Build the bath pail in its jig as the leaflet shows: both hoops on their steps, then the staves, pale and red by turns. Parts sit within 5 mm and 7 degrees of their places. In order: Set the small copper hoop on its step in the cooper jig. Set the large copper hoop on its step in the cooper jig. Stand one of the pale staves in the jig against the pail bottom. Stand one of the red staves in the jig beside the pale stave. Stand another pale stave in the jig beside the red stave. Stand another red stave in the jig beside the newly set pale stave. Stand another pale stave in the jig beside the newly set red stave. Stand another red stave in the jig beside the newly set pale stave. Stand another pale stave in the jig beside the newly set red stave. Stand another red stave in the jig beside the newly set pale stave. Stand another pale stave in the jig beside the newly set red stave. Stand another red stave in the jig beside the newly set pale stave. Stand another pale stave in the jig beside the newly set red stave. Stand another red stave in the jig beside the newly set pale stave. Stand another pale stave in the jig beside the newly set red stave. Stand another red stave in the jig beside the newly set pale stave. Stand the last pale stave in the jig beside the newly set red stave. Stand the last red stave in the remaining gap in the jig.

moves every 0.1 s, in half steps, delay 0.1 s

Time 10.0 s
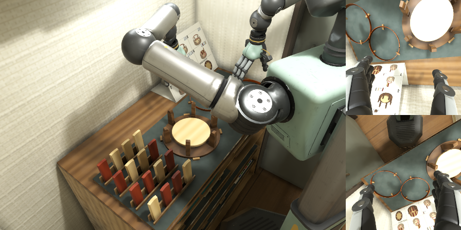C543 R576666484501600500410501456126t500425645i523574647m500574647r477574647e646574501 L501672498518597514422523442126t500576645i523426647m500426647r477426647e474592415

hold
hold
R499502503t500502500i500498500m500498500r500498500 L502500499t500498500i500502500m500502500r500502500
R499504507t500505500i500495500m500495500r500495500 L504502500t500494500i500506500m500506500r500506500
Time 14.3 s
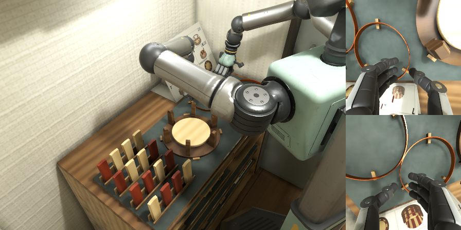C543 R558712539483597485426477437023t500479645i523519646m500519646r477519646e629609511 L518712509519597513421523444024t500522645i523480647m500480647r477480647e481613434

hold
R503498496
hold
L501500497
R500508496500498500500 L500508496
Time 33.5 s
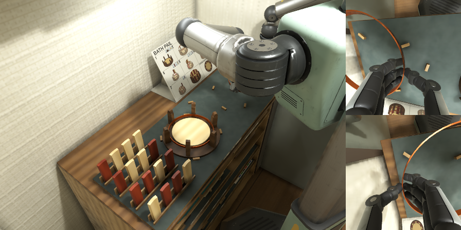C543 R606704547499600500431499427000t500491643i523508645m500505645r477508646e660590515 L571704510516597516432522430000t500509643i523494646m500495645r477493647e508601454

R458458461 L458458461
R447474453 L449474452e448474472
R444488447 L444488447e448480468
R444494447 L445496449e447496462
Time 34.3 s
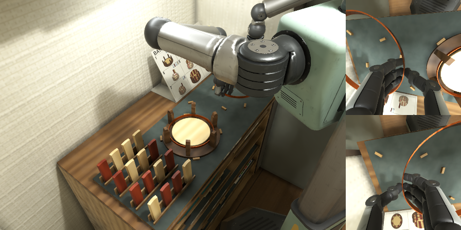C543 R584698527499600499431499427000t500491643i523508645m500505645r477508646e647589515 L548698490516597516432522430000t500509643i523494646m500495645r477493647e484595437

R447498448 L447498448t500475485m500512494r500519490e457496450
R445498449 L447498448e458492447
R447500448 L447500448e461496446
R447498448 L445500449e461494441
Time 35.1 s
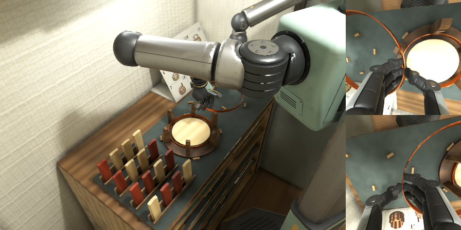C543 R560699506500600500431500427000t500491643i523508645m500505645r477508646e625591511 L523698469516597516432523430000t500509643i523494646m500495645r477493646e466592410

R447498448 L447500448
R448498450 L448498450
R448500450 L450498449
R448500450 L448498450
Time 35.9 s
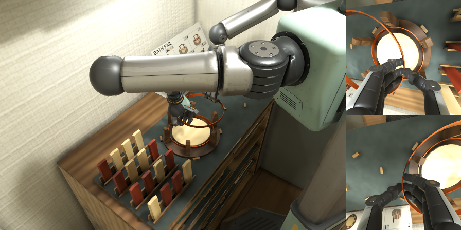C543 R535699484500600500431500427000t500491643i523508645m500505645r477508646e600595498 L498699447516597516432523430000t500509643i523494646m500495645r477493646e459591377

R461504462 L461504462e502512443
R473506473 L473506473
R487508484 L485506483m500511495r500519490
R496504493 L496504493
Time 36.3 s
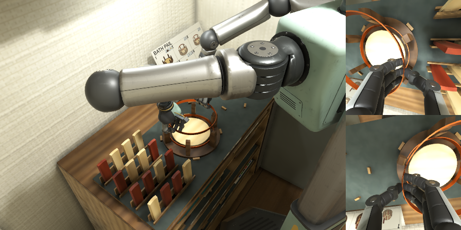C543 R528701478500600500431500427000t500491643i523508645m500505645r477508646e594597492 L491701441516597516432523430000t500509643i523494646m500495645r477493646e460593368

hold
hold
R504498498
hold
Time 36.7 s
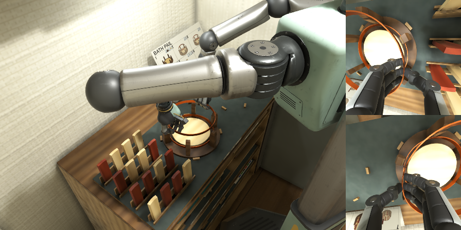C543 R528701478500600499431500427000t500491643i523508645m500505645r477508646e593597492 L491701441516597516432522430000t500509643i523494646m500495646r477493646e460593368

R504498498502502499500
L504498500
L505498502
hold
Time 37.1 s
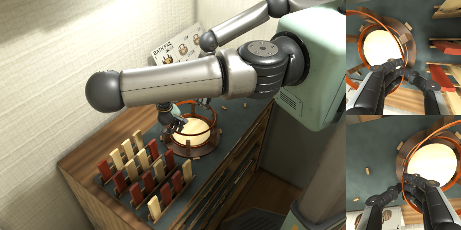C543 R528701478500600500431500428000t500491643i523507644m500505645r477508646e593597491 L491701441516597516432522430000t500509643i523494646m500495646r477493646e460593368

hold
hold
R502502499500500500500 L504500500
R503506501497500499500 L505504502
R504512500 L505510502
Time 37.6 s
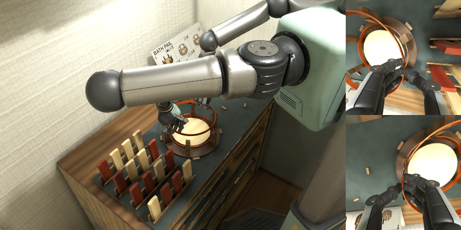C543 R528702478500600500431500428000t500491643i523507644m500505645r477508646e593598491 L491702441516597516432522430000t500509643i523494646m500495646r477493646e460593369

R504518498 L504516500
R503520496 L504518500
R501518497 L503518501
R501514497 L504514500
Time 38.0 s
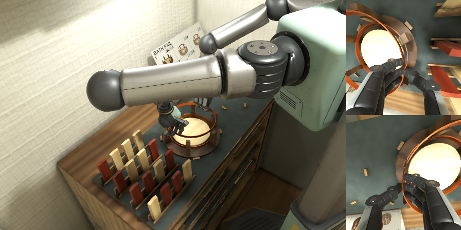C543 R528706478501600499431499428000t500491643i523507644m500505645r477507646e593601490 L492706441516597516432522430000t500509643i523494646m500495646r477493646e460594370

R502510499 L504508500
R504506498 L504504500
Rt500518491i500492496m500489495r500487494 L504504500t500481490i500514493m500508497r500515492
R502500499t500506497i500497499m500496498r500495498 Lt500493497i500505498m500503499r500505498
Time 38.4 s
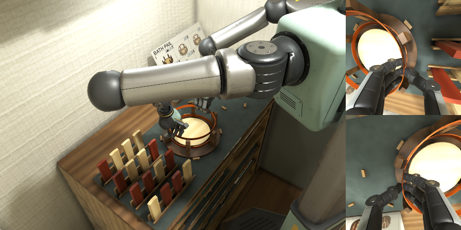C543 R528708478501600499431499427000t500491643i523507644m500505645r477507646e593602490 L492708441516597516432522430000t500509643i523494646m500495646r477493646e460595371

Rt500499500i500501500m500501500r500501500 Lt500501500i500499500m500499500r500499500
hold
R504498498i500501500m500501500r500501500 Li500499500m500499500r500499500
Rt500500499i500501500m500501500r500501500 Lt500500499m500499500r500499500
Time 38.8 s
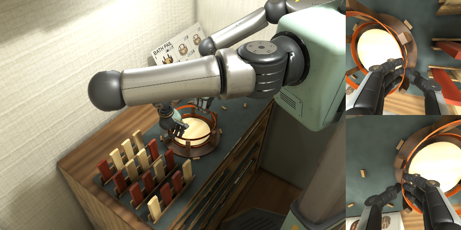C543 R528709478501600499431499428000t500488644i523508645m500506646r477509646e592602490 L492709441516597516432522430000t500512644i523492647m500494646r477492647e460595371

Rt500499499i500503500m500503500r500503500 Lt500502500i500497500m500497500r500497500
Rt500499499i500502500m500502500r500502500 Lt500503500i500496500m500496500r500496500
Lt500503499
hold
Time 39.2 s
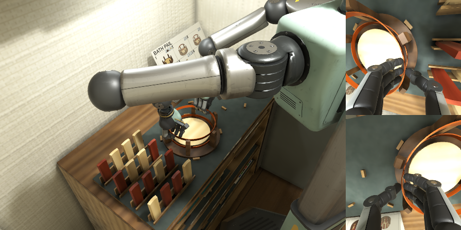C543 R528709478501600499431500428003t500487643i523510645m500508646r477511646e592602490 L492708441516597516432522430005t500514644i523489647m500491646r477489647e460595371

Lt500501500i500497500m500496500r500497500
Lt500501501i500497500m500495500
hold
hold
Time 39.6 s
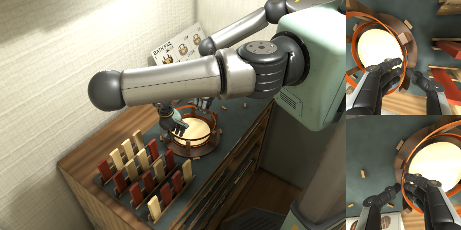C543 R528709478501600499431500428004t500487643i523510645m500508646r477511646e592602490 L492708441516597516432522430011t500516644i523486647m500487646r477486647e460595371

hold
hold
R506498499
R507498501
R507498501t500499501i500501500m500503500r500502500 Lt500501501
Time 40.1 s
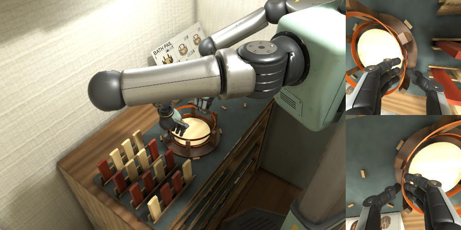C543 R528709478501600499431500428003t500487643i523510645m500508646r477511646e593602490 L492708441516597516432522430013t500516644i523485647m500485646r477485647e460595371

Ri500503501m500506500r500503500
hold
Rt500499501m500504501
Rt500499501i500502501r500501500 Lt500501500i500498500m500498501r500498501
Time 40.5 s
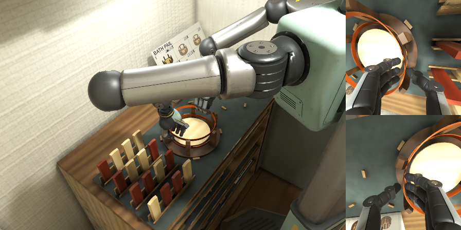C543 R529709478501600499431500428009t500486644i523513645m500513646r477514646e593602490 L492708441516597516432522430014t500517645i523485647m500485646r477485647e460595371

Rt500498501 Lt500511504i500483504m500488504r500486503
Lt500529506i500457504m500468506r500461504
Lt500546503i500431492m500452502r500436495
Lt500549496i500432481m500453496r500429481
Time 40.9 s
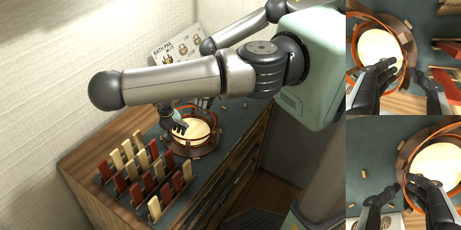C543 R529709478501600499431500428012t500484644i523514646m500514646r477514646e593602490 L492708441516597516432522430050t500533650i523458652m500465652r477461652e460595371

Ri500501500r500501500 Lt500536494i500461484r500450479
Lt500521494i500484490
Li500495496r500491492
Lt500503498r500494494
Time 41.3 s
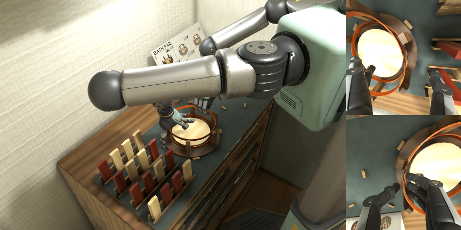C543 R529709478501600499431500428013t500484644i523515646m500514646r477515646e593602490 L492708441516597516432522430126t500574646i523408638m500427647r477403634e460595371

R502492499t500497500i500503500m500503500r500503500 L502494499t500499499i500490491m500502500r500495495
R504470498t500494500i500505500m500506500r500505500 L502484499t500495500m500506500
R507444501m500505500 L504470498498504501500t500492500m500509500
R516416510500504500500 L504452500498512501500t500490500m500510500
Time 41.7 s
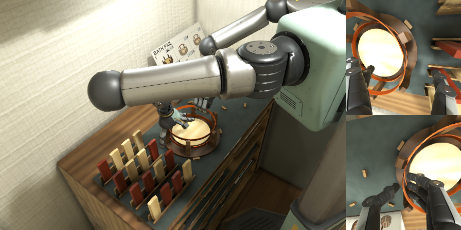C543 R529704478501600499431500428019t500481645i523518646m500518646r477518646e594598492 L491706441516597516432522430123t500571645i523402634m500431647r477402633e460594370

R535410525500508500500 L505440502498526501500t500490499m500510499
R563436549500510500500 L509438500499548503500t500492499m500510499
R586470569498512501500e574450552 L518446500497566504500t500493500m500510500e499492507
R595488577498514501500e582456548 L526456503497572504500t500494500m500510500e497476542
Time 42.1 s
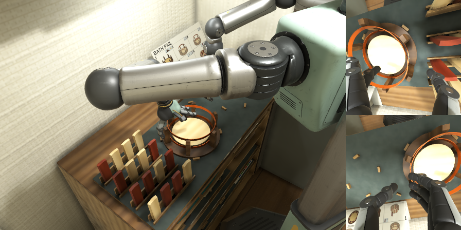C543 R538689486500600499427500432024t500478645i523520646m500520646r477520646e607587503 L493694441518598511415521451099t500560645i523402633m500444646r477402633e460591370

R598494578500514500500 L532464502497572504500t500493500m500511500e498466553
R600498577499514498500 L537468502498572505500t500492500m500512500
R598498578499514498500 L540476495498572505500t500492500m500512500
R595496577500516500500 L541478497500572504500t500492500m500512500
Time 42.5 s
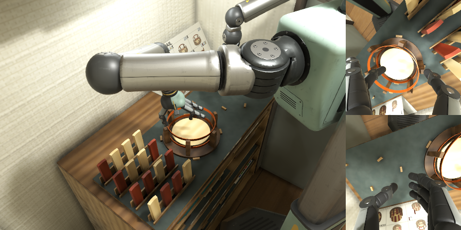C543 R559688504500600499420499440024t500478645i523520646m500520646r477520646e628584512 L499687441517599499402517503079t500553645i523402633m500457646r477402633e460586381

R596498575502516499500e586492519 L541482497500572504500t500491500m500512500
R596498575502514499500e581490513 L544482498502572504500t500491499m500512500
R595498577500514500500e581494509 L546482497502570504500t500491500m500512500
R597498577500514500500e581504504 L546484497502566504500t500491500m500506500
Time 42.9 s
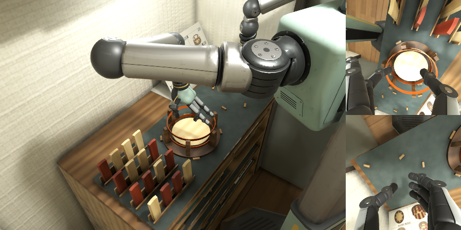C543 R580688521500600499413500450024t500478645i523520646m500520646r477520646e648583515 L508683441512599492418514555055t500544645i523402633m500471647r477402633e461582392

R596498575500512500500 L546484497502560504500t500490500m500505500
R583496568500510500500 L542484499501548502500t500489500m500504500e514484549
R569496557502508499500 L535486498502536499500t500488500m500503500e515482539
R548498538 L525490496502520499500t500488500e511490526
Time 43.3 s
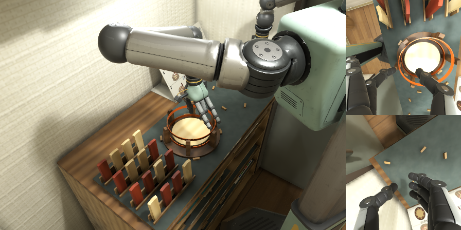C543 R599688537499600499409499458024t500478645i523520646m500520646r477520646e663583514 L517680440506599490447512584038t500533645i523402633m500478647r477402633e464578403

R528498520 L515494495500508500500t500495499i500496496m500509498r500496497
R513498507 L506496495500502500500t500499500i500495496m500500501r500496496
R503498501 Lt500498500m500499501
Lt500496500i500497498m500496501
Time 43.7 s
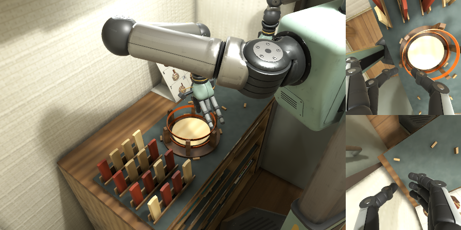C543 R605688541500600499409499459024t500478645i523520646m500520646r477520646e666583514 L520679440505599490453511588027t500526645i523401633m500482646r477399631e465578404

R501498497 Li500497497
L502500499t500498500
hold
R501498497 L502500499
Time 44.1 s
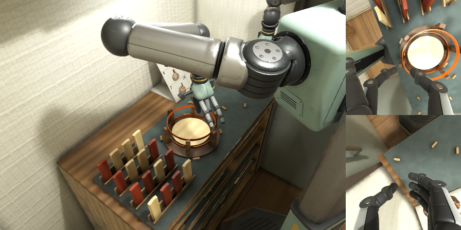C543 R605688541500600500409500459024t500478645i523520646m500520646r477520646e666583514 L520679440505599490453511587027t500523645i523398630m500479647r477398629e465578404

R498498496
hold
hold
hold
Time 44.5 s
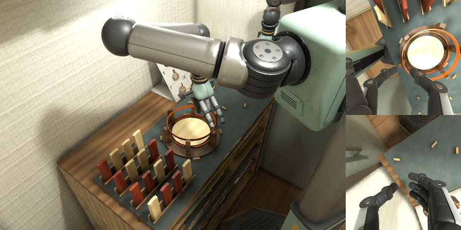C543 R604688541500600500409500459024t500478645i523520646m500520646r477520646e665583514 L520679440505599490453511587027t500523645i523397629m500479647r477398629e465578404

B500500502
B500501511
B500502527
B500503543
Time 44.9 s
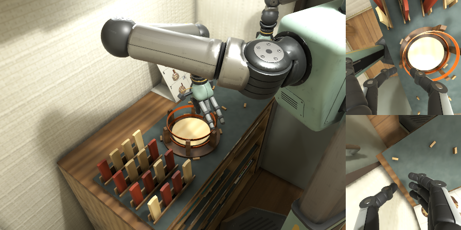C543 R599688541500600499411499455024t500478645i523520646m500520646r477520646e660583516 L518679437505599490449511586027t500523645i523397629m500479647r477398629e464578399

B500505555
B501506563
B501505567
B500505566
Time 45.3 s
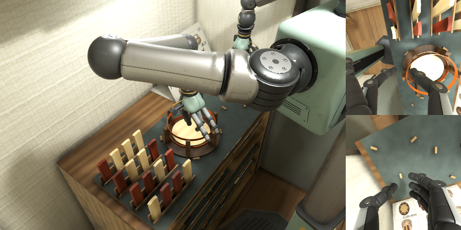C543 R567688535500600499421500439024t500478645i523520646m500520646r477520646e633583523 L508679418507599491434511575027t500523645i523397629m500479647r477398629e462578371

B500505559
B500504549
B500502534
B500501518
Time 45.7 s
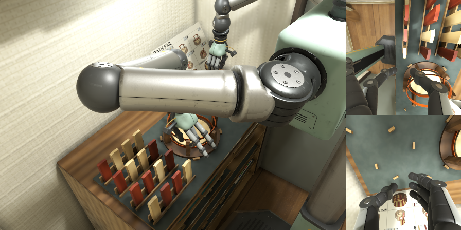C543 R544687527500600500430500428024t500478645i523520646m500520646r477520646e611583524 L503679402509599493424511564027t500523645i523397629m500479647r477398629e464578349

hold
hold
hold
hold
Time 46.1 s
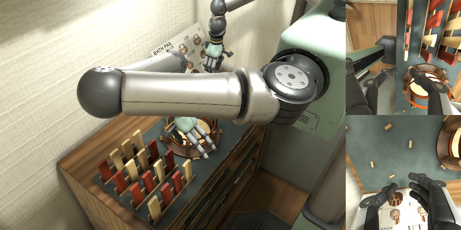C543 R543688527500600499431500428024t500478645i523520646m500520646r477520646e610583524 L503679402508599492424511563027t500523645i523397629m500479647r477398629e465578348

hold
L500502496
L498518496
L496536497
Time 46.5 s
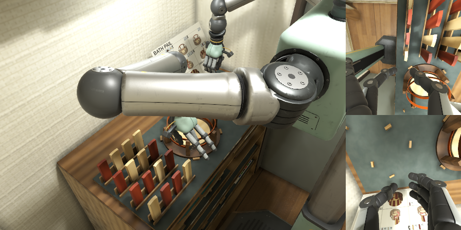C543 R543688526500600500431500428024t500478645i523520646m500520646r477520646e610583524 L502681401508599493424511563027t500523645i523397629m500479647r477398629e465579348

L496556497500498500500
L496566496
L498554496
L500532496
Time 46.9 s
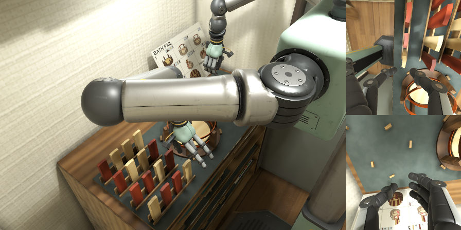C543 R543688527500600500431500428024t500478645i523520646m500520646r477520646e610583524 L501693401509599492423512563027t500523645i523397629m500479647r477398629e464587350

L501514497
hold
hold
hold
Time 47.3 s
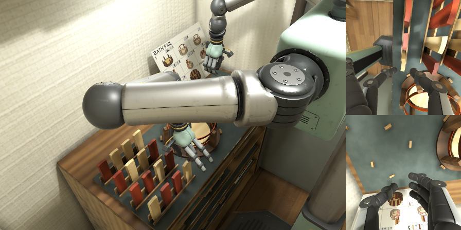C543 R543688527500600500431500428024t500478645i523520646m500520646r477520646e610583524 L501695401509599493423511563027t500523645i523397629m500479647r477398629e464588350

hold
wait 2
L501496497
hold
hold
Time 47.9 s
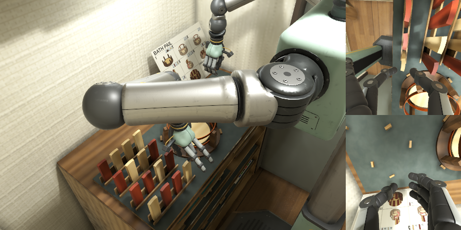C543 R543688527500600500431500428024t500478645i523520646m500520646r477520646e610583524 L501695401509599493423511563027t500523645i523397629m500479647r477398629e464588349

hold
L504516500499500498500
L507532501499502498500t500498500m500503500
L509540500t500495500m500506500e499522516
L507540496e499516516
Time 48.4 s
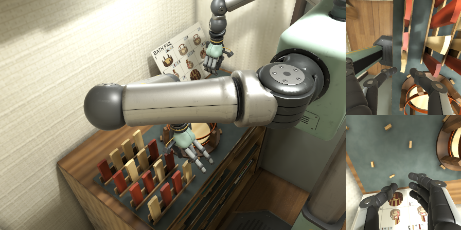C543 R543688527500600500431500428024t500478645i523520646m500520646r477520646e610583524 L502700401510599492424512563025t500522645i523397629m500480647r477398629e464591352

L504532496t500495500m500506500e500518509
L503520496t500495500m500506500e501514506
Lt500495500m500506500
L503502496t500495500m500506500
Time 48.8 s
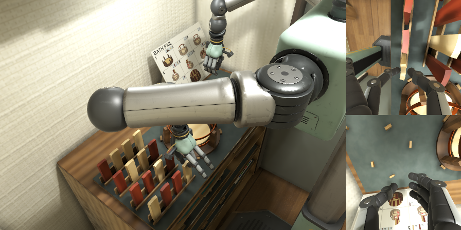C543 R543687527500600500431500428024t500478645i523520646m500520646r477520646e610583524 L502706401510599492424512563012t500517645i523397629m500487647r477398629e464594353

Lt500495500m500506499
L502500499t500497499i500501501m500506498
Lt500493497i500505504m500513494r500502502
L502498499t500489495i500506505m500520490r500505504
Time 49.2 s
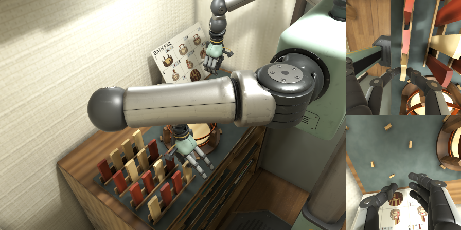C543 R543688527500600500431500428024t500478645i523520646m500520646r477520646e610583524 L502706401509599492424512563007t500514645i523398629m500489648r477398629e464594353

L502486499t500488494i500506505m500520489r500506505
L500472500t500487494i500506505m500521490r500506505
L498454501i500506505m500520490r500506505
L499438503i500507505r500507505
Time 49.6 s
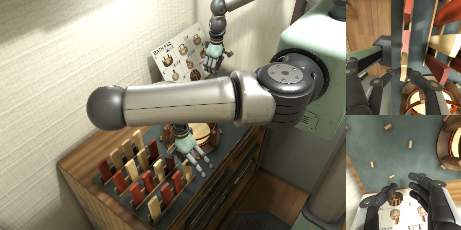C543 R543688527500600500431500428024t500478645i523520646m500520646r477520646e610583524 L502702401509599492424512563005t500513645i523405635m500491647r477404634e464591352

L496416509i500507504r500507504
L492404520i500506504r500507504
L489406546i500507504r500507504e503440523
L486418574i500507504r500507504e505444554
